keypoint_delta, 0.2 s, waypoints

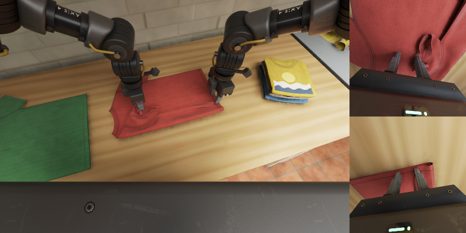R 167 552 410, 0 100 1, 30 1 -96, 36. L -141 552 378, 0 100 1, 30 1 -95, 38. Base. Head 0 60. Camera 575, 0 87 50, 100 0 0

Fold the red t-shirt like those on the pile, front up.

R497501508500499503500500503 L498500511497501504497499504 B500500500 E499500
